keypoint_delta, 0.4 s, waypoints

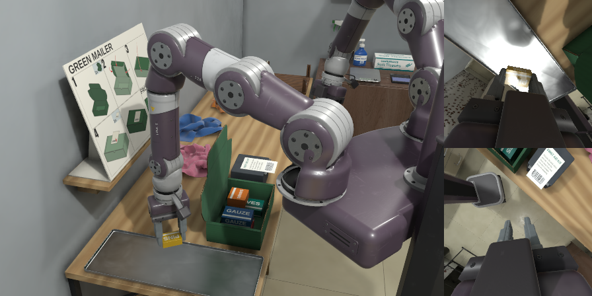R 308 595 1244, -21 97 -15, -57 0 82, 28. L -129 742 868, 0 100 0, 94 0 34, 49. Base. Camera 841, 0 49 87, 100 0 0

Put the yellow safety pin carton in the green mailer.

R500500501501501499501501499 L587487480481500515522500483 B500500500
